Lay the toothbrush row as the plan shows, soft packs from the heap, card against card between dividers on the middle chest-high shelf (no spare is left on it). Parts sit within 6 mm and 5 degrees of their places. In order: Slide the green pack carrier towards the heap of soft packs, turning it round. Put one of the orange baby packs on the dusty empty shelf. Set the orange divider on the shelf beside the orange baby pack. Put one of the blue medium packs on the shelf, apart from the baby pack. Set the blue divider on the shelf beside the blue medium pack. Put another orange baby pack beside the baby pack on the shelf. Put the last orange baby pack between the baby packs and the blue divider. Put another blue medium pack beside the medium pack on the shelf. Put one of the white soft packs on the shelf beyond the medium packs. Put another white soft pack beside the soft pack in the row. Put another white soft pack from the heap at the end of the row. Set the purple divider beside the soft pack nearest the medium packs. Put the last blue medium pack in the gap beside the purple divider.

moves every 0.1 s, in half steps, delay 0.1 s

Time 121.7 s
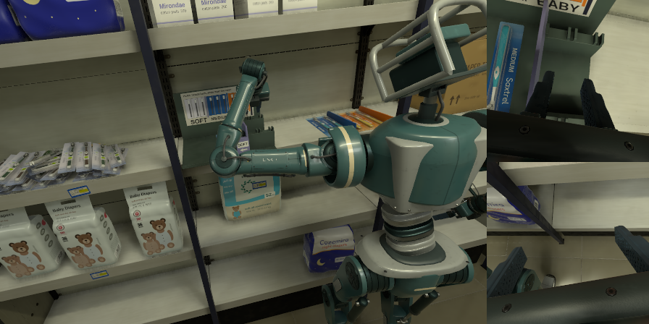C529 R698704467474577559592500540110e697638365 L497578491494578562599499511034e477588413

L416490455512502503500
L423490458510502503500
L438492467508500501500
L455496477506500501500
L479498488
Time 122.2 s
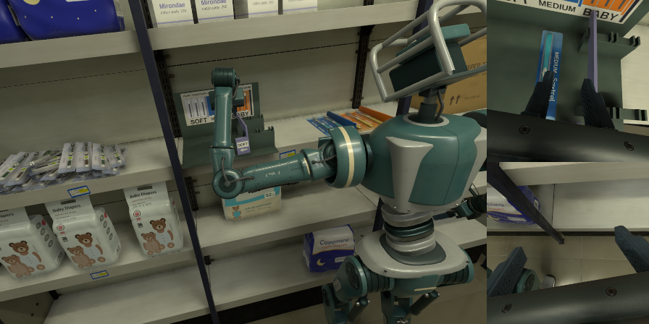C529 R698704467474577559592500540110e697638365 L477575479494572570600499510034e478600403

hold
hold
L500500502
hold
B497502503
B490509512
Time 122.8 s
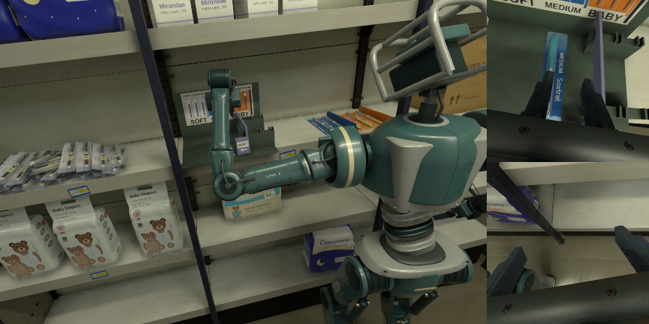C529 R698704467474577559592500540110e697638365 L475575479493571570600500509034e478601401

B480517524
B472523534
B469525537
B472522532
B480516523
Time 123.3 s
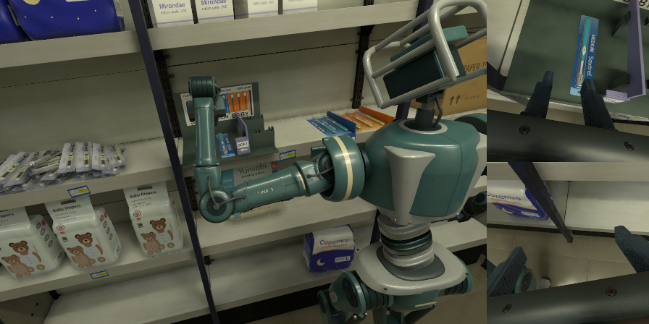C529 R683703462469577556588500548110e692638361 L460575453487571569598500519034e471601377

B490508512
hold
B502502499
B502506499
B500510499
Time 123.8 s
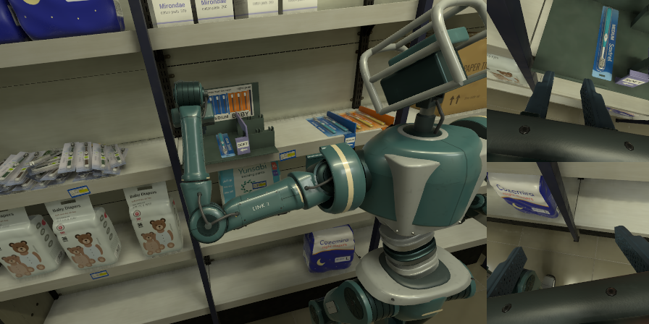C529 R676704460466577555586500552110e690638359 L454575441484571568597500523034e468601365

B499512500
B500515500
B500518500
B500521500
B500523500
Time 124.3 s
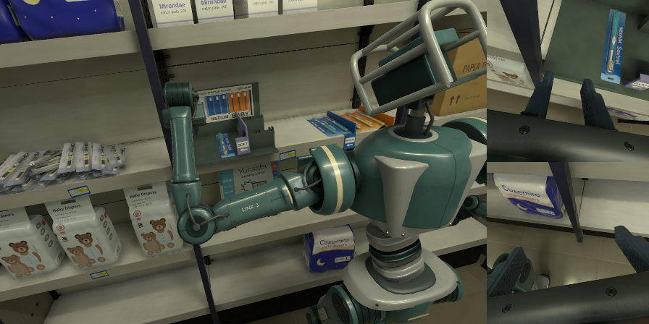C529 R669704458467577555586500552110e682638357 L447575440484571568597500523034e460601364

B500526500
B500528500
B500530500
B500531499
B500532499
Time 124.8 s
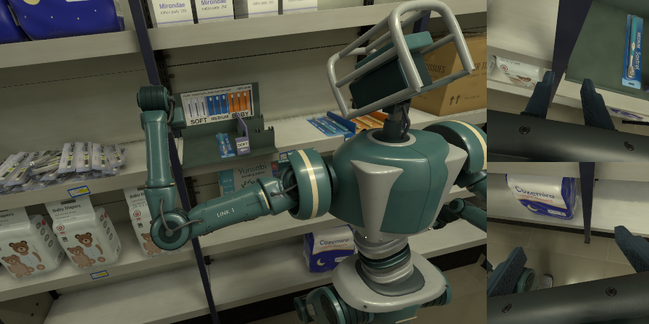C529 R654704456467577555586500552110e668638354 L432575437484571568597500523034e446600362

B500534500
B500535500
B500537500
B500538500
B500539500
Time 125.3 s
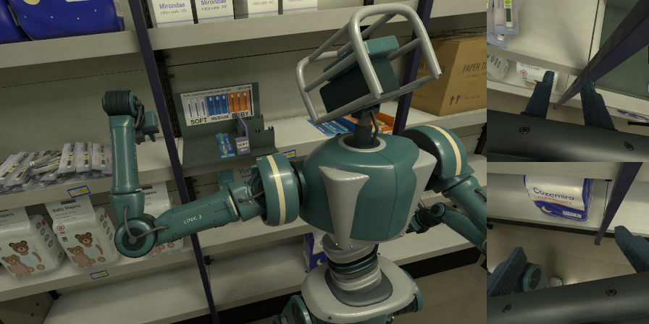C529 R636704452467577555586500552110e649638351 L414575434484571568597500523034e427600358

B500538499
B500539499
B500539500
B500539500
B500538500
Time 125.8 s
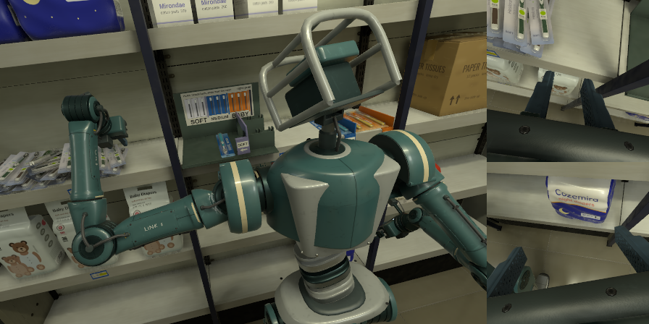C529 R615704448467577555586500552110e628638346 L393575430484571568597500523034e406600354

B500537500
B500536500
B500535499
B500534499
B500532500
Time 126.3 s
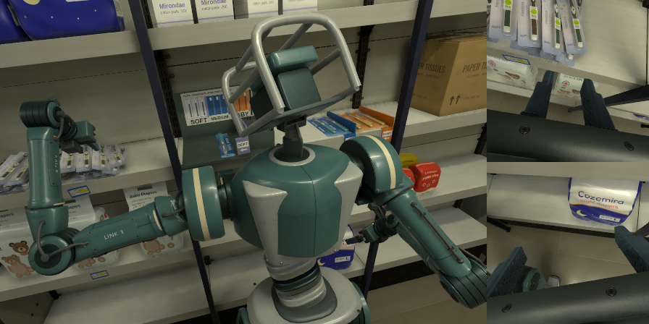C529 R594704444467577555586500551110e608638342 L373575426484571568597500523034e386600350

B500531500
B500529500
B500527500
B500525500
B500523500
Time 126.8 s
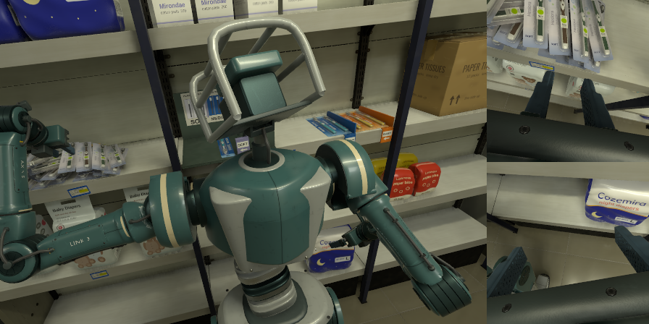C529 R577704440467577555586500551110e589638339 L355575423484571568597500523034e367600347

B500520500
B500517499
B500514499
B500511500
B500509500
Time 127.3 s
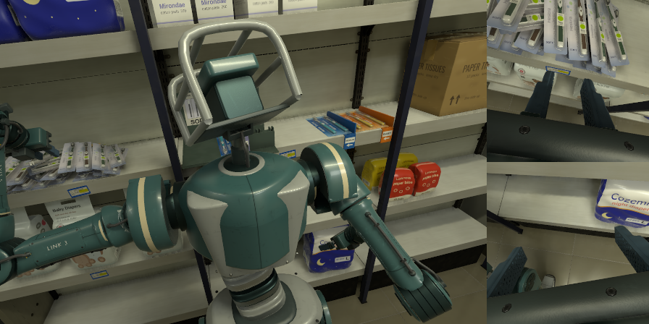C529 R568703438467577555586500551110e581638337 L346575421485571568597500522034e359601346

B500506500
hold
hold
L502498504
L499500524
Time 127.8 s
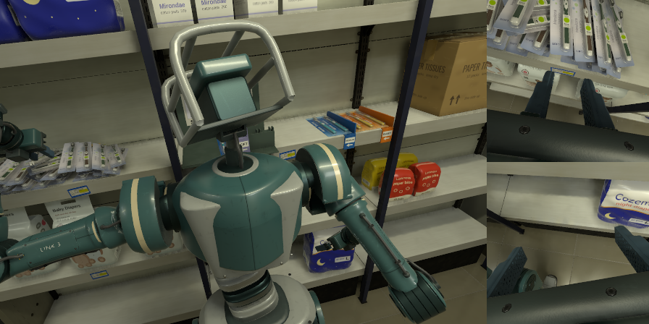C529 R565704438467577555586500551110e578638337 L343575420484571568597500522034e356601345

L493502549
L492500575500502500500
L492498591
L493498599500502502500
L491498604502504502500
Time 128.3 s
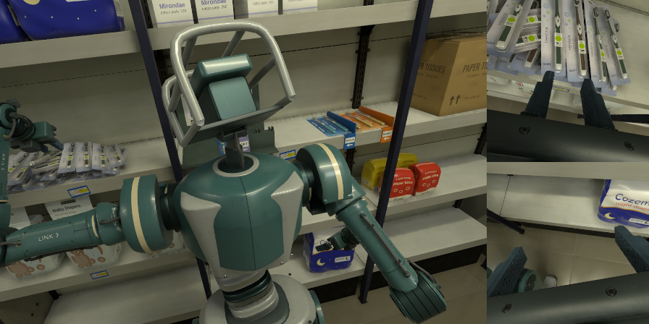C529 R565704438467577555586500551110e578638337 L342575439485571568598500521034e354591353

L491498600
L492500593
L494498573
L496498551500502500500
L499498524
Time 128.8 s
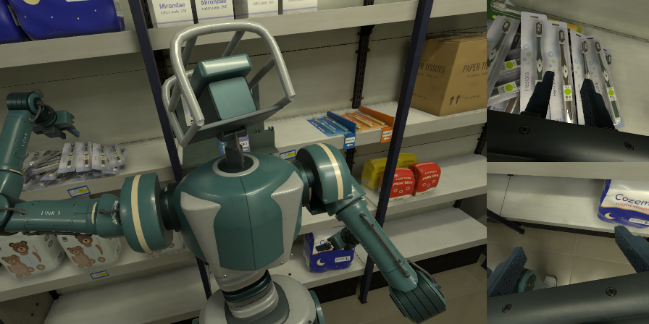C529 R565704438467577555586500551110e578638337 L340575461486571569598500520034e353583365

hold
L500500500
hold
L498502500500498502500
L489504507500494504500
L478506517501490508500e501494506
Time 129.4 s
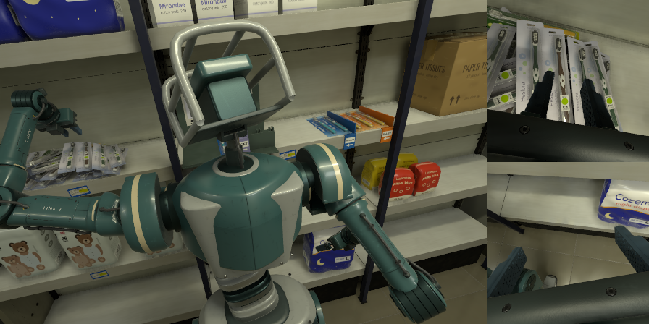C529 R565704438467577555586500551110e578638337 L339575465486571569598501519034e354581367

L467510526502484514500e503488506
L459510533504478516500e502490516
L459510533502478516500e502492522
L461514532502480516500
L468508524502484514500
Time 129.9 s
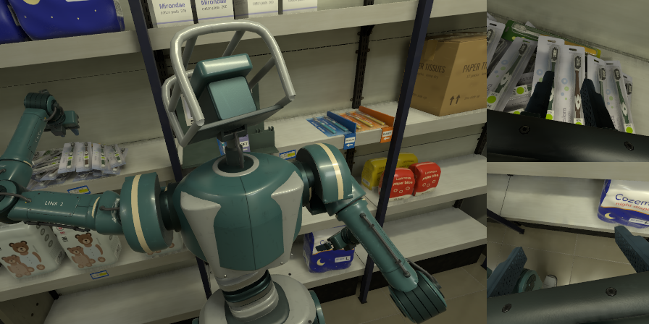C529 R565703438467577555586500551110e578638337 L330578472467567566593512535034e354579371

L479506514501490510500
L491502507500494504500
hold
L500500500500500500500
hold
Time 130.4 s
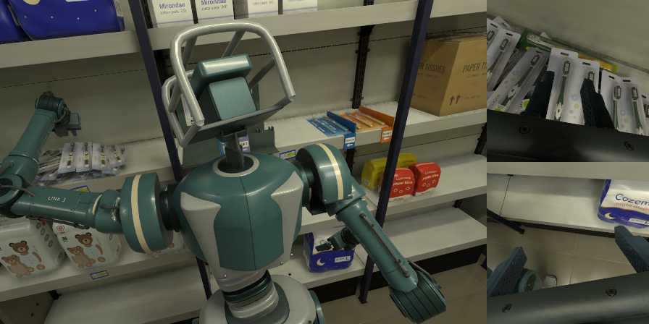C529 R565704438467577555586500551110e578638337 L325579475456564563589518543034e355578374

L498504500500500500497
L492522505
L487544508502500498500
L485556510
L485554510
L489544507
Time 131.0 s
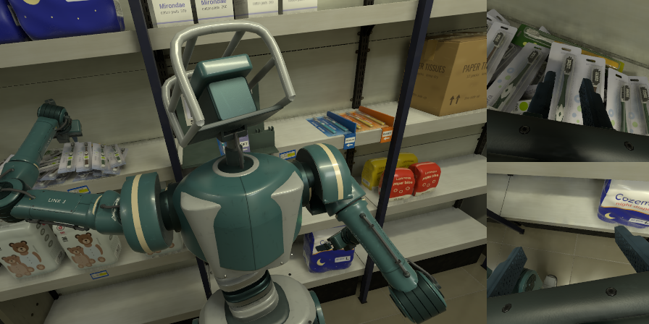C529 R565703438467577555586500551110e578638337 L323589477457564564589517543031e354582372

L491532505
L496516502500500500497
L500504500500500500497
L500500500
hold
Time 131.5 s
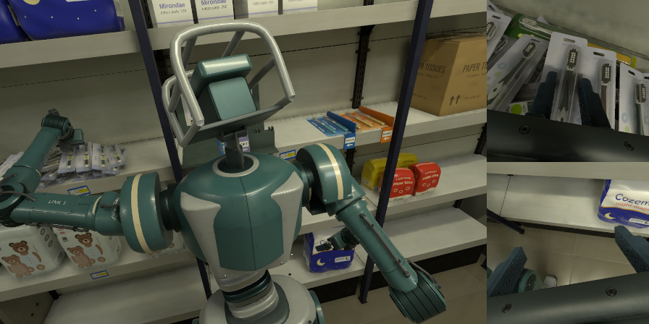C529 R565704438467577555586500551110e578638337 L321594478457564564589517543028e354583372

hold
L502500502500500500497
hold
L500498500500500500497
hold
L500500500500500500497
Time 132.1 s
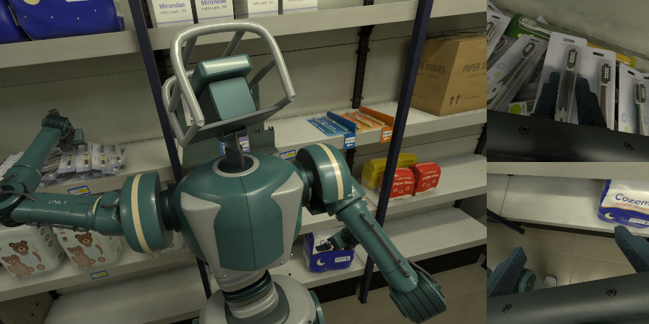C529 R565704438467577555586500551110e578638337 L321594478457564564589517543022e354583372

hold
L500500500500502500497
hold
hold
L500500500500498500497
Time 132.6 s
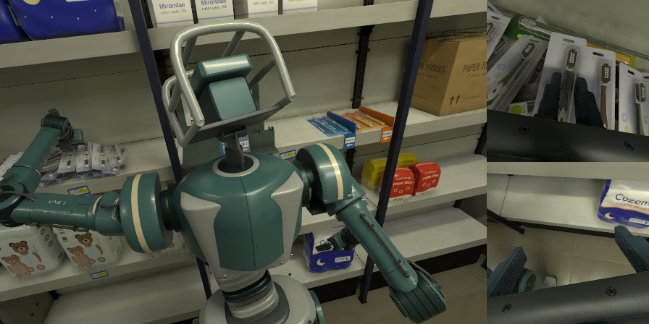C529 R565704438467577555586500551110e578638337 L321594478458564564589517542017e354583372

hold
L500500500500500500500
hold
L498496498
L493478493
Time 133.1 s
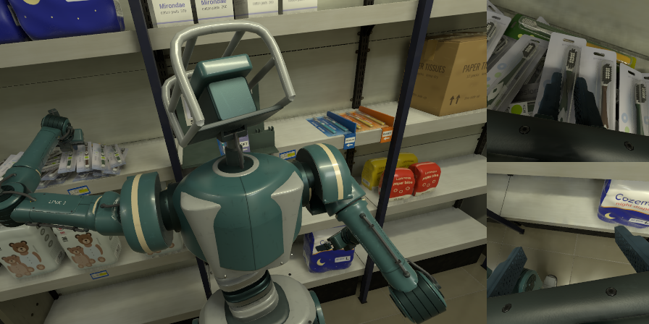C529 R565704438467577555586500551110e578638337 L321594478457564564589517543017e354583372

L490460483500502500500
L510454465500510498500
L538456443498518496500
L561466431497524494500
L576476427497526494500
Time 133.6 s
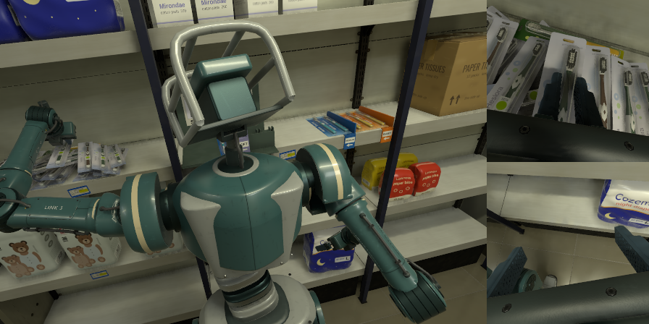C529 R565704438467577555586500551110e578638337 L325584469465565567593515534017e353583368

L582482426497528494500
L582484424497528492500
L584484424497530492500
L584484424495530492500
L584482424495530492500
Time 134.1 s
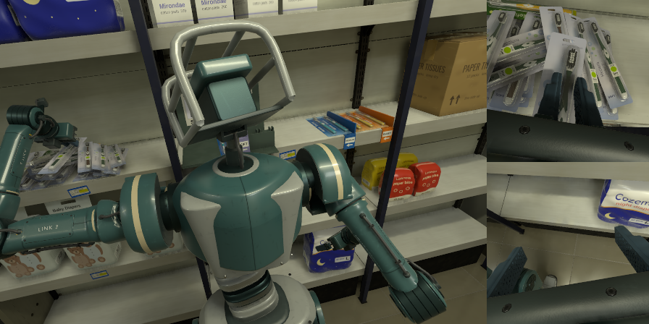C529 R565704438467577555586500551110e578638337 L348579448487568572599510508017e354591353

L584484424495528492500e506526479
L582484424497528492500e506524483
L582482424497530492500e504518485
L582482424495530492500e503510492
L577486429495526494500e502510496
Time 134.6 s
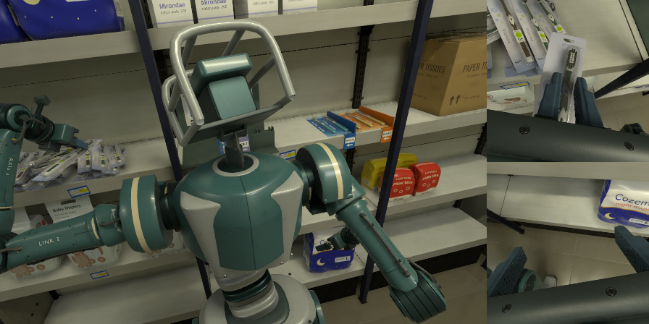C529 R565704438467577555586500551110e578638337 L370574427511570571598504481017e356597347

L562486443497522494500e500508502
L544492459497516494500e500504500
L524496479
hold
hold
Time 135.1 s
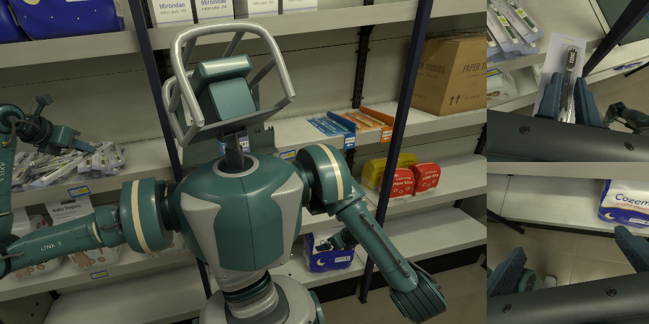C529 R565704438467577555586500551110e578638337 L382571416523570567595500468017e356599347

L500500500500502500500
L500500500
hold
hold
B500498500
B500495500
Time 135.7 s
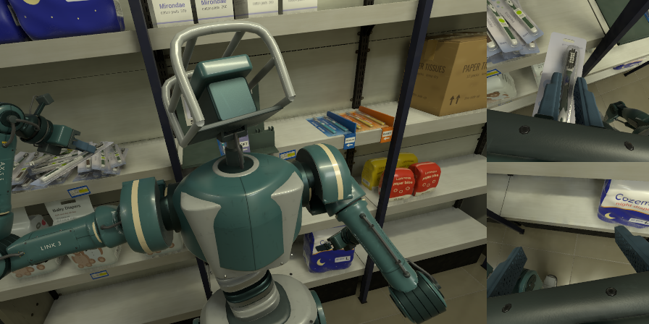C529 R565704438467577555586500551110e578638337 L382571416523570567594500467017e356599347

B500490500
B500486500
B500481500
B500478500
B500475500
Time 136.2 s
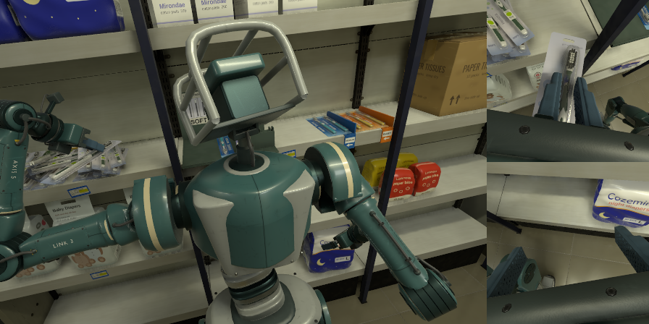C529 R573703439467577555586500551110e584638338 L389571417524570567594500467017e362599348

B500473500
B500469500
B500467500
B500465500
B500464500
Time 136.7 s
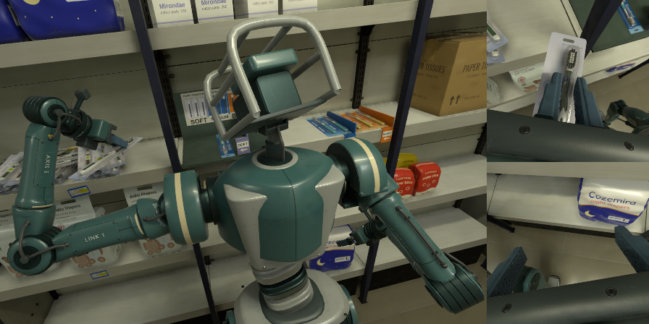C529 R589704442467577555586500551110e600638341 L406571420524570567594500467017e378599351

B500464501
B501463501
B501463500
B500463500
B500464500
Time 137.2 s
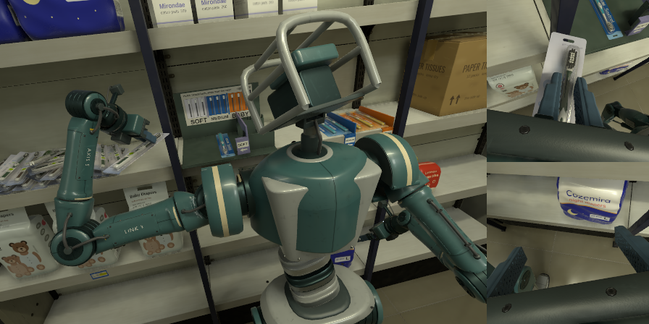C529 R609704447467577555586500551110e620638345 L426571424523570567594500467017e397599355

B500465500
B500468500
B500470500
B500472500
B500475500
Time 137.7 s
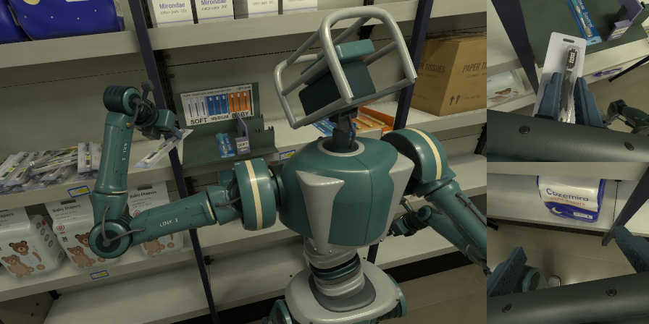C529 R628704450467577555586500551110e641638349 L445571428523570567594500467017e419599359

B500479500
B500483500
B500486500
B500490500
B500494500
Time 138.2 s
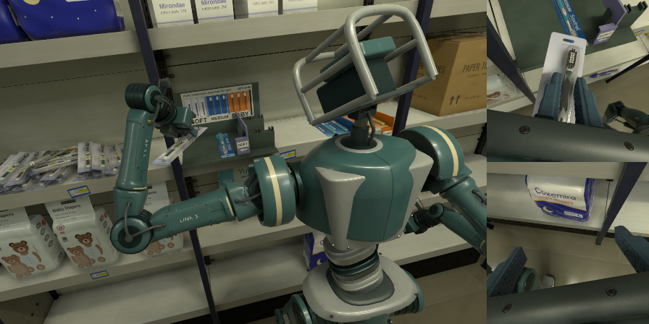C529 R637704452467577555586500551110e649638351 L454571430523570567594500467017e427599360

hold
hold
hold
hold
L518502518500496500500
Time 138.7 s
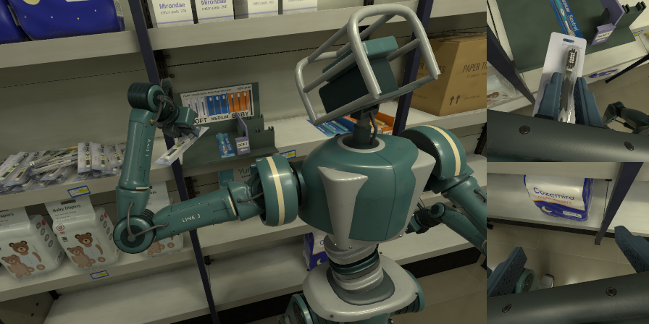C529 R638704452467577555586500551110e651638351 L455571430523570567594500467017e428599361

L538502536500494500500
L558504554498490500500
L570506565498488500500
L576506570498488500500
L576506572500486500500
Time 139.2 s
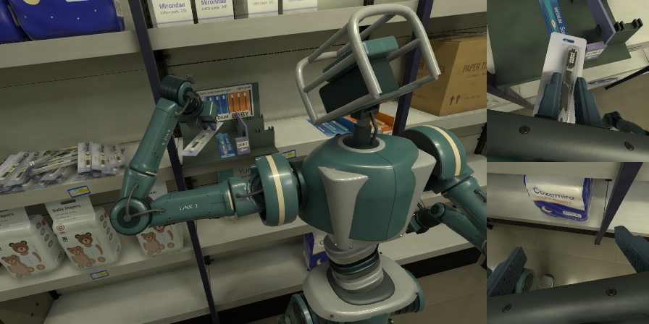C529 R638704452467577555586500551110e651638351 L468572442518571568597500475017e427591366

L578506572500486500500
L576504570500488500500e510426573
L578504572500488500500e519422578
L578504572500486498500e530422585
L576506572498486498500e538428588
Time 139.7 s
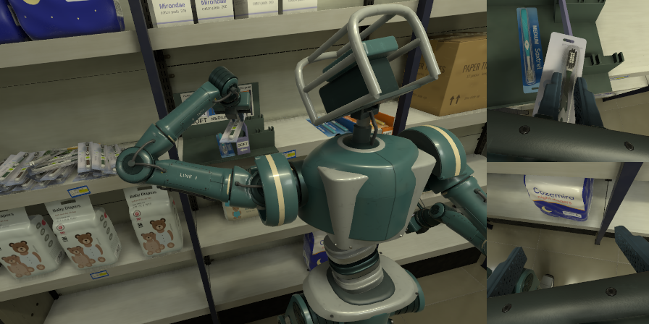C529 R638704452467577555586500551110e651638351 L490574462509572569599500488017e428571386

L576506572500486500500e548432589
L576504572500486500500e558438590
L576504572500488500500e566446587
L576504572500488500500e574452582
L576504572500486500500e581458579
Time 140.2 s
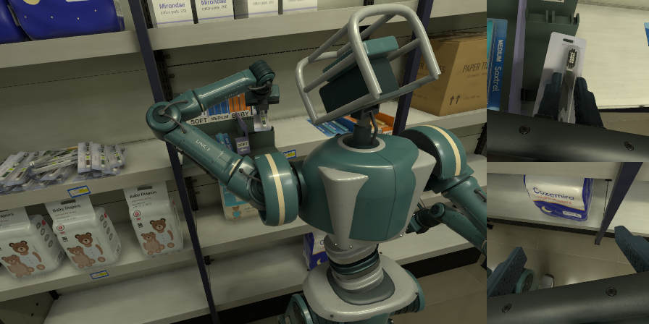C529 R638704452467577555586500551110e651638351 L511576482500573568600500500017e443553410

L576504570498486500500e585468573
L576506570498486500500e590474568
L574510572500488500500e591484562
L571516575500488500500e591494558
L563524575500490498500
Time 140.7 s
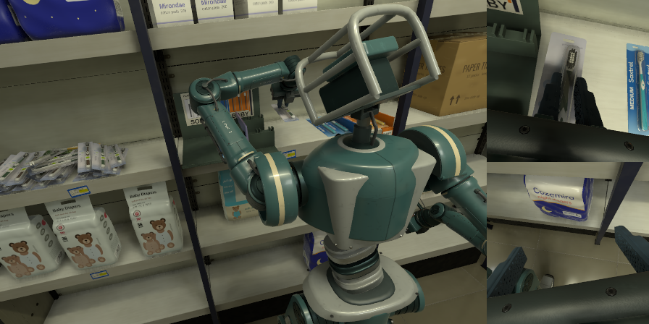C529 R638704452467577555586500551110e651638351 L532578502491574566599500513017e467545431

L557536578500492500500
L547552577500494500500
L534562571
L523566560
L514566551
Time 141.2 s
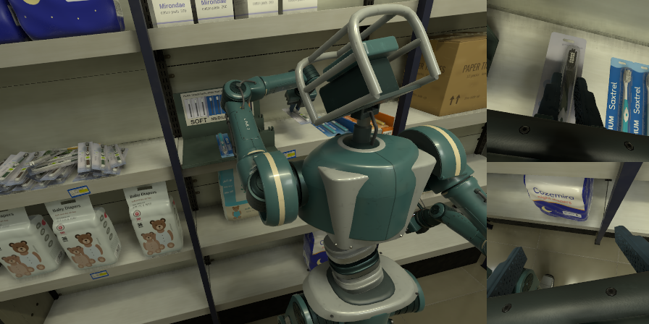C529 R638704452467577555586500551110e651638351 L546592522487575565598500519017e488551445

L508554531
L501542512
L498522502
L498508500
hold
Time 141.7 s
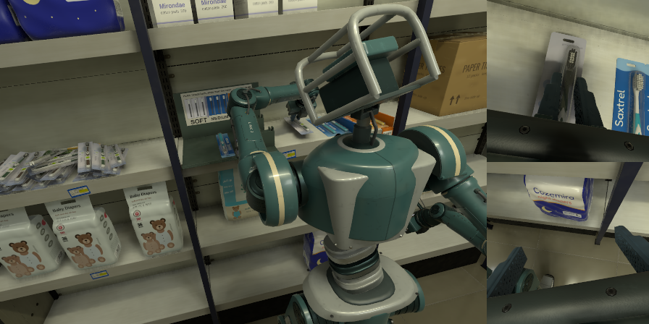C529 R638704452467577555586500551110e651638351 L547603527487574566598500519017e491558450

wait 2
L500502498
L500508496
L499510494
L499510494
L500508496502498500500
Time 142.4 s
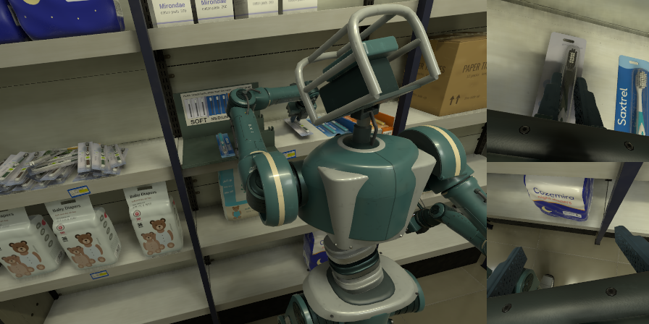C529 R638704452467577555586500551110e651638351 L547605526487574566598500519017e491558450

L500510496
L500510496
L500508498
L500508500
L500508500
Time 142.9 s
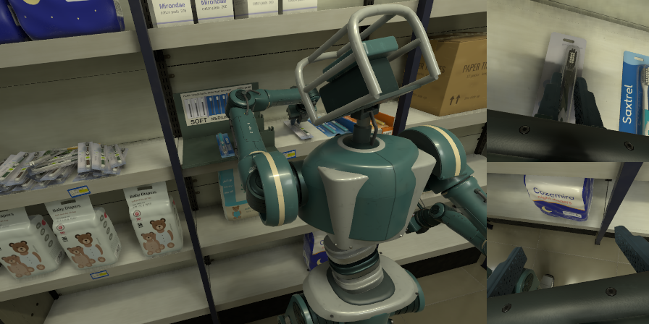C529 R638704452467577555586500551110e651638351 L547607525487574566598500519017e490559450

L500508502500500502500
L498508504
L498508504
L498506504
L500500500
